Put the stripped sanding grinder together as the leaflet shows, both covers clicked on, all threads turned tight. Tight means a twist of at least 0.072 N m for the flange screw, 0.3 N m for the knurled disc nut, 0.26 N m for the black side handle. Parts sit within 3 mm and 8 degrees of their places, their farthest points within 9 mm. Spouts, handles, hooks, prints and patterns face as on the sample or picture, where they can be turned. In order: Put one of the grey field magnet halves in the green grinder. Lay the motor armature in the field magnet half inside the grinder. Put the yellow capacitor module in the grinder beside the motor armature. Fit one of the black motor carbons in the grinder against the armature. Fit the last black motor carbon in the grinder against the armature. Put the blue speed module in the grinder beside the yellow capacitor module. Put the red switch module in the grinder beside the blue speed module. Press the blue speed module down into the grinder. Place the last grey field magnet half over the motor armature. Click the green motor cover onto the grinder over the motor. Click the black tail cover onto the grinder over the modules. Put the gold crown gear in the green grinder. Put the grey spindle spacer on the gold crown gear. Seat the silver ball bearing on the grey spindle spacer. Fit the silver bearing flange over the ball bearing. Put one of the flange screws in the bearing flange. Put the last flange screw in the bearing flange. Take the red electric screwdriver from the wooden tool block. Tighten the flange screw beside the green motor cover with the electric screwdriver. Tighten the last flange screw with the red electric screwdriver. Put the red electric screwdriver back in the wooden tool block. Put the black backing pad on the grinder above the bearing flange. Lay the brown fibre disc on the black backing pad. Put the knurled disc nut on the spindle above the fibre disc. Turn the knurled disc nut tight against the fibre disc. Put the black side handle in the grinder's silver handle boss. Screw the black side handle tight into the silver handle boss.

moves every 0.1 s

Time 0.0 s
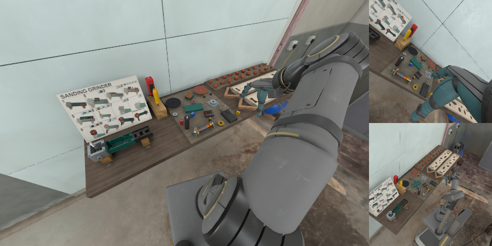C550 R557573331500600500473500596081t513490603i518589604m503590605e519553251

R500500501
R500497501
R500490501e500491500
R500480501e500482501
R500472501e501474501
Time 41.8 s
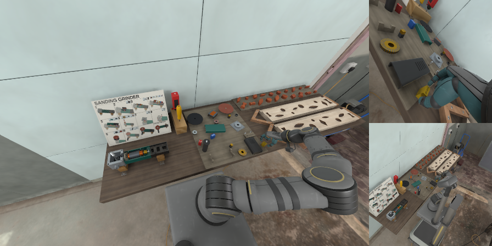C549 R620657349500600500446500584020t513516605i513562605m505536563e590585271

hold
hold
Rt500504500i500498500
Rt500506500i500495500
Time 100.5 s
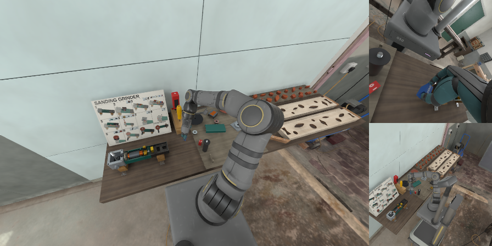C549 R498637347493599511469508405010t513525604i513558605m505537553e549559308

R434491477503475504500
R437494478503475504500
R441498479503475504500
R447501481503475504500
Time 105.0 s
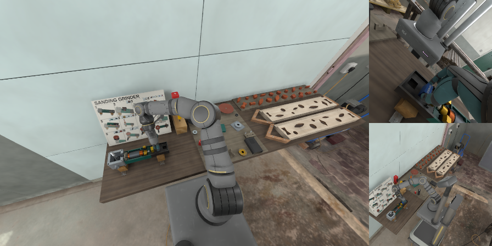C549 R464645336505600501527500404010t512525604i513557605m505537553e518575326

hold
R501499500
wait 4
Rt500505499i500495499
Rt500499500i500501500
hold
Rt500499500i500502500
Rt500498500i500502500
Rt500497500i500503500
Rt500496500i500503500
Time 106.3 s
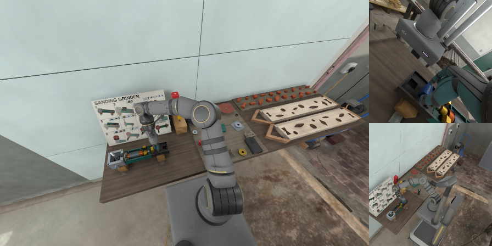C549 R464645336504600501527500404015t512521605i513560605m505537553e518575326

Rt500495500i500501500m500499503
Rm500500505
Rm500499506
Rt501499500m500500505
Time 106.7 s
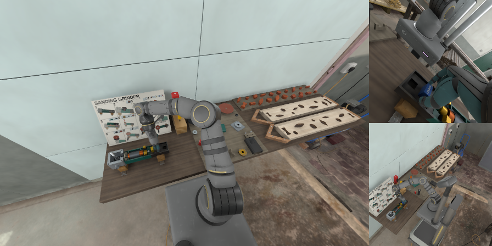C549 R464645336504600501527500404019t512517605i513562605m505537558e518575326

Rm500500504
Ri500501500m500500503
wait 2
Rt500501500
R500494501500501500500t500503500i500498500
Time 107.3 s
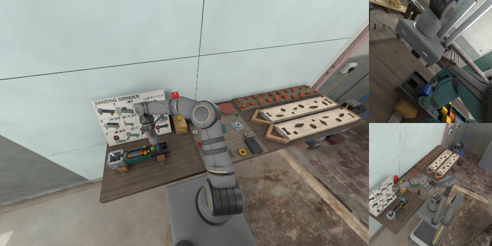C549 R464645336504600501527500404020t513517605i513562605m505536562e518575326

R501488501500504499500t500507499i500494499m500500499
R504485502500510498500t500502500i500499500m500500501
R508486503501516497500t500499500i500499500
R512490504501521496500m500500501
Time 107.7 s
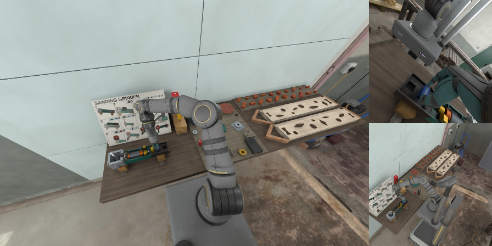C549 R465641336506600501519500402015t513520604i513560605m505536562e520573325

R515494505500524495500
R518497505500526495500
R520498506500526495500
R523499507499526495500
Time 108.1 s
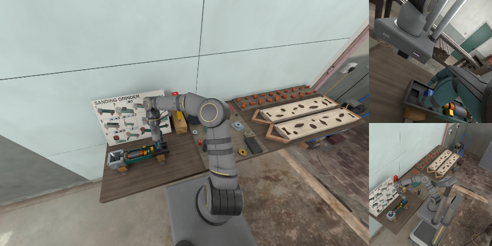C549 R470640337511599499494500400017t513519604i513560605m505536563e525569323

R524499508499526495500
R526500508498526495500
R527500508498526495500
R528500509498526495500
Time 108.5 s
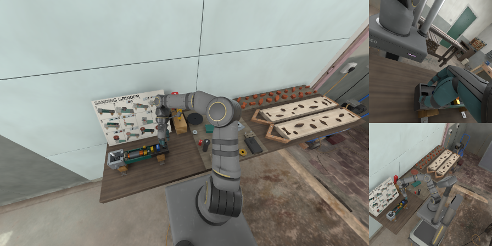C549 R477640339516599494467500406017t513519604i513560605m505536563e531566321

R530499509498526495500
R531499510497526495500
R532499510497526495500
R532500510497526496500
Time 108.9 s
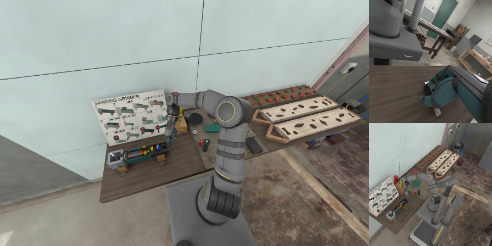C549 R486640342518598487443500418017t513519604i513560605m505536563e537563317

R532500510497526496500
R533500510496526496500
R533500510496526496500
R533500510496526497500
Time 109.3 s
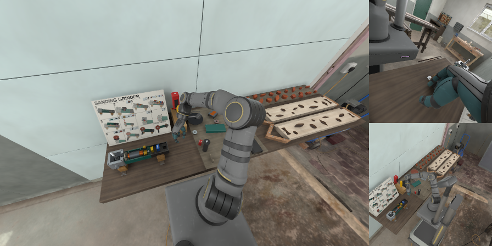C549 R496640345517596479423500437017t513519604i513560605m505536563e542561314

R533499510496526497500
R533500510495526498500
R532499510495525498500
R531500510495526498500
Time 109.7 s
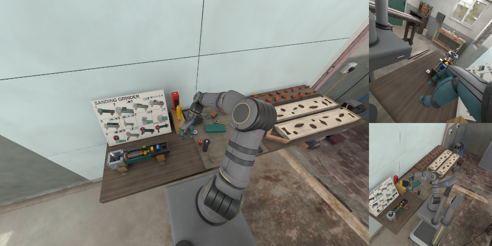C549 R505640347513594470408500460017t513519604i513560605m505536563e546560310

R530500509495525498500
R528500509495526498500
R527500508495526499500
R526501508495526499500
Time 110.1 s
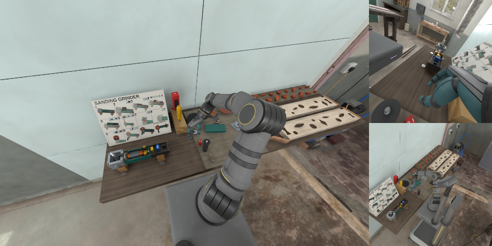C549 R514640350505593463401500486017t513519604i513560605m505536563e550559307

R525503507495526500500
R523506507495526500500
R521511506495525501500
R518520505495524501500
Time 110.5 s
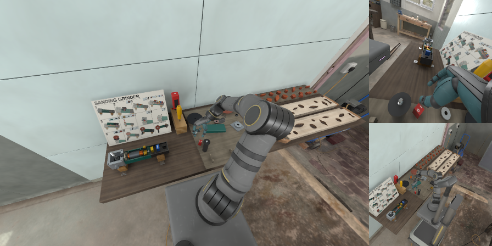C549 R521641351494590458401500513017t513519604i513560605m505536563e553558305

R514528504495522501500
R510531503496518501500
R506529501498512500500
R503521501499507500500
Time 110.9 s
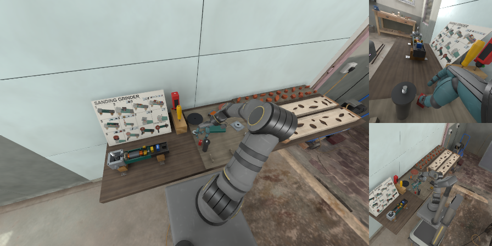C549 R524650352484588456406500533017t513519604i513560605m505536563e556561306

hold
R500505500
hold
hold
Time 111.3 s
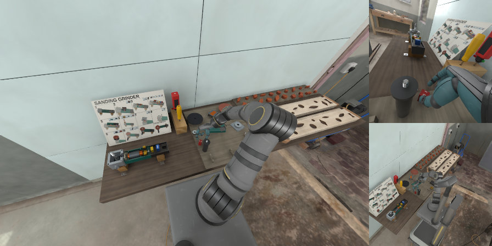C549 R524653352483588456407500536017t513519604i513560605m505536563e557562307

hold
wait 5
R499504500
R499508500
R499513500
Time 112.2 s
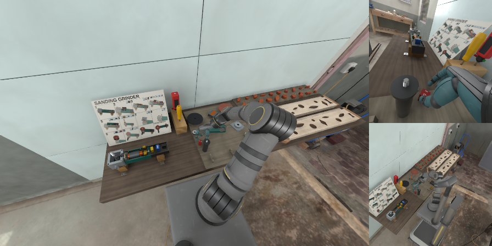C549 R524654352483588456407500536017t513519604i513560605m505536563e558562307

R500514500
R500513500
R500509500
hold
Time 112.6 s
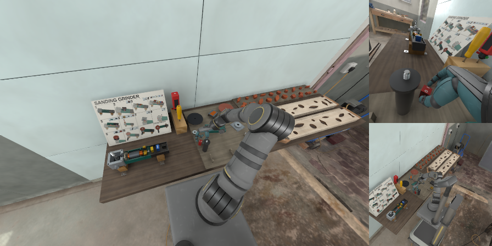C549 R524658352483588456407500536017t513519604i513560605m505536563e559564309

hold
R500501500
Rt500503500i500498500
Rt500505500i500496500
Rt500505500i500496500
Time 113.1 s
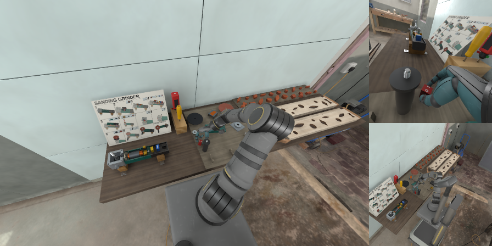C549 R524658352483588456407500536013t513522604i513558605m505536563e559565309

Rt500505500i500496500
Rt500504500i500496500
Rt500504500i500496500
Rt500504500i500496500
Rt500502500
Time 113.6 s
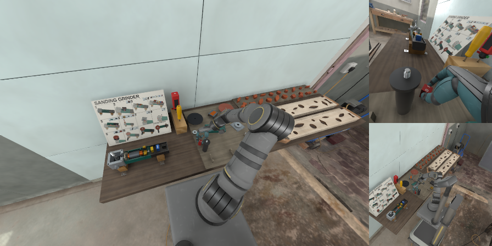C549 R524658352483588456407500536006t513526605i513553606m505536563e559565309

Rt500504499i500496499m500500499
Rt500508497i501492497m500500498
Rt501512496i502488496m500500497
Ri502489496m500500497
Rt501512496m500500497
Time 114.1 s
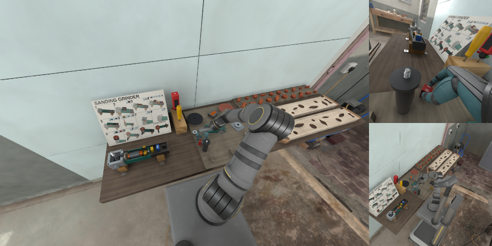C549 R524658352483588456407500536004t513527604i513552605m505536560e559565309

Rm500500497
hold
Ri502489497m500500497
hold
